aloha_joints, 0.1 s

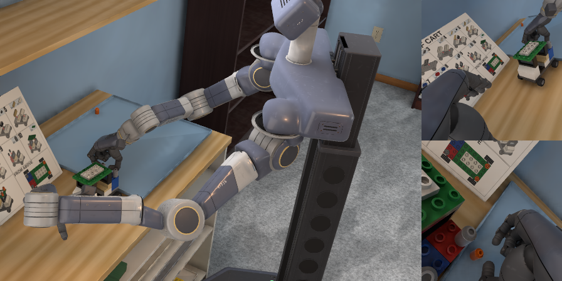R joints 18 50 -73 87 12 -89 71, 550 -58 39, 2 -1 -100, 97 -26 3, 14, tips 17 26 107, 17 67 108, 7 44 74, -10 40 66, -21 39 59. L joints 42 73 -38 33 90 -101 -67, 583 337 170, -11 -34 -94, -50 83 -24, 96, tips 15 12 123, 21 -106 124, 4 -106 125, -13 -107 122, -28 -104 102. Torso joints 489. Base. Camera 258 1388 1098, -1 -85 -53, -99 -5 11
[0.728, 1.279, -0.656, 0.574, 1.576, -1.765, -1.176, 1.00, 0.015, 0.012, 0.123, 0.021, -0.106, 0.124, 0.004, -0.106, 0.125, -0.013, -0.107, 0.122, -0.028, -0.104, 0.102, 0.322, 0.879, -1.280, 1.527, 0.208, -1.549, 1.231, 0.15, 0.017, 0.026, 0.107, 0.017, 0.067, 0.108, 0.007, 0.044, 0.074, -0.010, 0.040, 0.066, -0.021, 0.039, 0.059, 0.489, 0.000, 0.000, 0.000]

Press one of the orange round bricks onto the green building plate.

[0.728, 1.279, -0.656, 0.573, 1.576, -1.765, -1.176, 1.00, 0.015, 0.012, 0.123, 0.021, -0.106, 0.124, 0.004, -0.106, 0.125, -0.013, -0.107, 0.122, -0.028, -0.104, 0.102, 0.311, 0.876, -1.280, 1.514, 0.202, -1.546, 1.239, 0.15, 0.017, 0.026, 0.107, 0.017, 0.067, 0.108, 0.007, 0.044, 0.074, -0.010, 0.040, 0.066, -0.021, 0.039, 0.060, 0.489, 0.000, 0.000, 0.000]
